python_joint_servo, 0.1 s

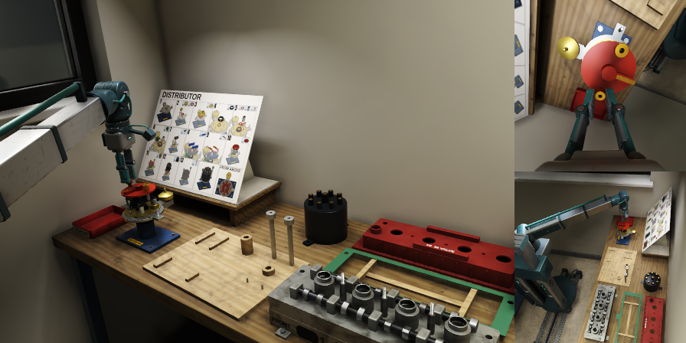R joints 62 99 172 172 0 -99 -86, 421 -703 187, 0 0 -100, -41 91 0, 18. Torso joints 654. Base. Camera -609 -66 587, 62 -71 -34, -77 -63 -8
arm.servo_j([1.084, 1.721, 0.172, 0.172, -0.002, -1.721, -1.505])
arm.gripper.move(0.018)
torso.move(0.654)
base.move(0.000, 0.000, 0.000)

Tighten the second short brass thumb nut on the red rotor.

arm.servo_j([1.086, 1.717, 0.172, 0.172, -0.001, -1.718, -0.782])
arm.gripper.move(0.012)
